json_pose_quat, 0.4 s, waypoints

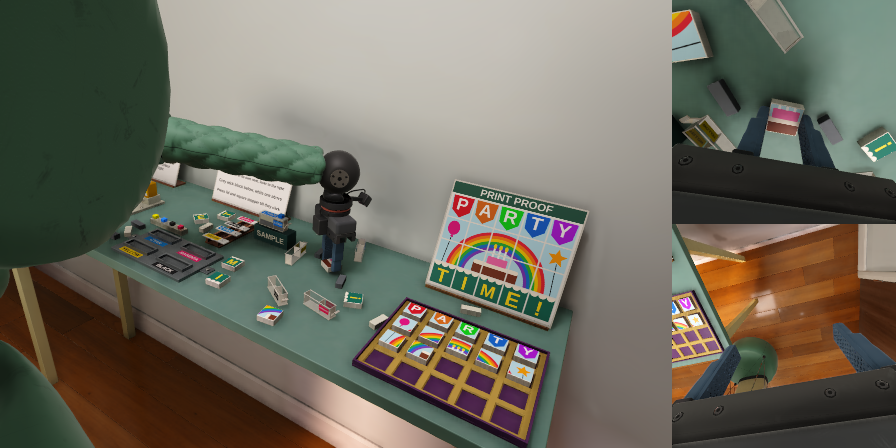R 697 -508 294, 0 0 -100, 0 -100 0, 110. L 791 211 23, 0 0 -100, -52 -85 0, 35. Base. Camera 56 -213 511, 79 45 -42, 52 -85 7
{"right": {"position": [0.697, -0.508, 0.294], "rotation": [0.002, -1.000, 0.000, 0.001], "gripper": 0.110}, "left": {"position": [0.791, 0.211, 0.023], "rotation": [0.000, 0.962, -0.272, -0.001], "gripper": 0.035}, "base": [0.000, 0.000, 0.000]}

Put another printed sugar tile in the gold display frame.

{"right": {"position": [0.697, -0.507, 0.294]}, "left": {"position": [0.779, 0.186, 0.058], "rotation": [0.000, 0.968, -0.249, -0.001], "gripper": 0.030}}
